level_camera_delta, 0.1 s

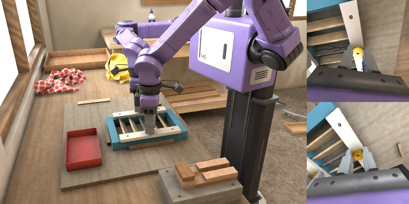R -57 432 887, 0 100 0, 9 0 100, 27. L -14 432 736, 0 100 0, -10 0 -100, 27. Base. Camera 1309, 0 42 91, 100 1 0

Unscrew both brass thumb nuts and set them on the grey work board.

R501500500500430500493 L501499500500430500493 B500500500
